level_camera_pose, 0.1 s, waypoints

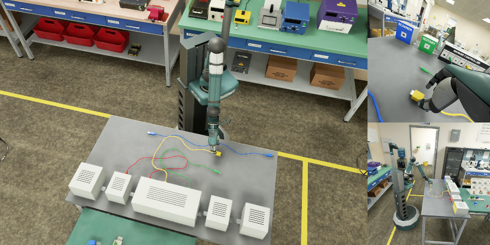R 201 1474 940, 26 95 -15, -36 -5 -93, 20, tips 15 22 125, 15 70 126, 6 44 74. Base. Camera 2369, 0 79 61, 100 0 0
R550869485526595485464495407020t500500500i500500500m500500500 B500500500

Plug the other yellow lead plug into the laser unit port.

R551872484526596490464500407020m500500499
